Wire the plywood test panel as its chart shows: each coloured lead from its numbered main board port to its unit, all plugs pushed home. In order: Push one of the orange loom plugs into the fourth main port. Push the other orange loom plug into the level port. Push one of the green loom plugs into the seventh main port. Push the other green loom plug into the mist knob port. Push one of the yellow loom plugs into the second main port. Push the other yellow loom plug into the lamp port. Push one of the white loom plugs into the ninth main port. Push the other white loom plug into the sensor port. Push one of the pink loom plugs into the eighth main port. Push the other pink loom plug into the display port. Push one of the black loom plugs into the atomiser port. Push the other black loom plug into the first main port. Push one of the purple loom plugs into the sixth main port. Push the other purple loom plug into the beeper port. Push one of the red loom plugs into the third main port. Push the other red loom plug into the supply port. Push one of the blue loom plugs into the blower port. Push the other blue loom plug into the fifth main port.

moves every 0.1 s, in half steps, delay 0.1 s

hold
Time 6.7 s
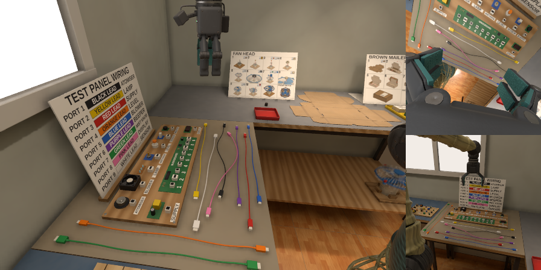C532 R506537393499600500493500600112e599452322

Re506496510
Re516488526
hold
Re507494513
hold
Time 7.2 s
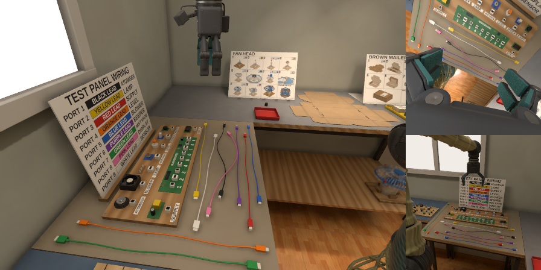C532 R506537393499600500493500600112e601450325

hold
hold
B500500498
B500500487
B500500469
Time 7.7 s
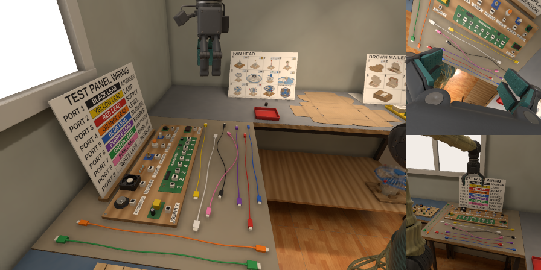C532 R506537394500600500493500600112e601450326

R503498504 B500500453
R504500505 B500500444
B500500443
B500500448
B500500460
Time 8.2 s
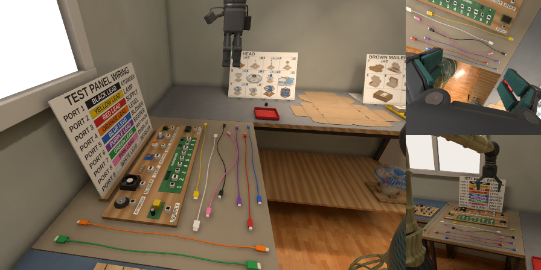C532 R527537421499600500512500599112e607450336

R499498497 B500500478
R497498496
R496500495
hold
hold
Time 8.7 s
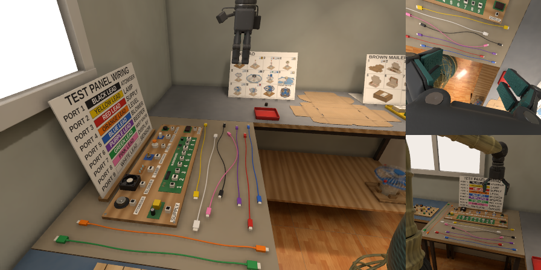C532 R534537429499600500517500598112e611450340

hold
hold
hold
hold
R501504498502498496500
R502510496504496493500e497502501
